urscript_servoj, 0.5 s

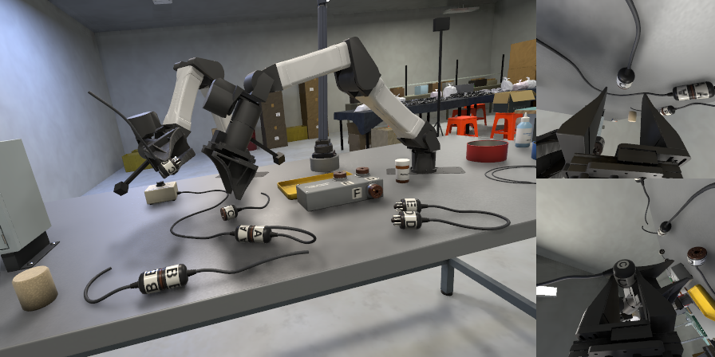R joints -12 16 133 -48 11 -78, 501 -234 144, 40 92 -4, -36 12 -92, 31. L joints 49 48 53 46 94 7, 433 -123 62, 40 -36 -84, 66 75 0, 58. Camera 977 197 250, -89 -38 -26, -36 92 -12
servoj([-0.2137, 0.2811, 2.3143, -0.8402, 0.1980, -1.3618]) # right
rq_move(149) # right
servoj([0.8601, 0.8442, 0.9215, 0.8089, 1.6433, 0.1208]) # left
rq_move(59) # left

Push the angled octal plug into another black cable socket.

rq_move(184) # right
servoj([0.8628, 0.8959, 0.9362, 0.7619, 1.6463, 0.1294]) # left
rq_move(93) # left
